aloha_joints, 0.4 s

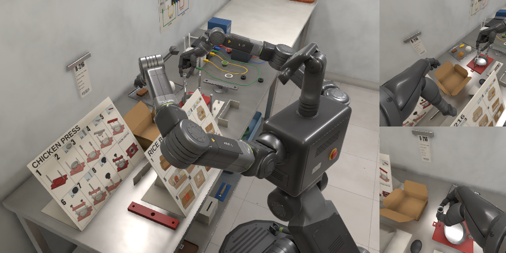R joints 102 18 -78 61 -79 60 -149, 626 27 231, -22 49 -84, 92 38 -2, 7, tips 15 30 124, 16 59 126, 7 45 63, -10 42 56, -22 42 51. L joints -3 126 27 100 130 -57 31, 462 292 345, -1 -37 -93, -100 0 0, 96, tips 15 24 117, 21 -117 117, 4 -118 118, -12 -118 115, -28 -115 95. Torso joints 244. Base. Camera -385 873 1031, 58 -50 -64, -66 -75 0
[-0.049, 2.196, 0.477, 1.742, 2.275, -0.987, 0.538, 1.00, 0.015, 0.024, 0.117, 0.021, -0.117, 0.117, 0.004, -0.118, 0.118, -0.012, -0.118, 0.115, -0.028, -0.115, 0.095, 1.772, 0.322, -1.363, 1.071, -1.373, 1.047, -2.606, 0.08, 0.015, 0.030, 0.124, 0.016, 0.059, 0.126, 0.007, 0.045, 0.063, -0.010, 0.042, 0.056, -0.022, 0.042, 0.051, 0.244, 0.000, 0.000, 0.000]

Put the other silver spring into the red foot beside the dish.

[-0.050, 2.196, 0.477, 1.742, 2.275, -0.987, 0.538, 1.00, 0.016, 0.023, 0.117, 0.021, -0.117, 0.118, 0.004, -0.117, 0.118, -0.012, -0.118, 0.115, -0.028, -0.115, 0.094, 1.738, 0.334, -1.369, 1.098, -1.386, 1.013, -2.603, 0.00, 0.017, 0.044, 0.119, 0.018, 0.044, 0.121, 0.007, 0.045, 0.062, -0.011, 0.042, 0.057, -0.021, 0.042, 0.051, 0.244, 0.000, 0.000, 0.000]
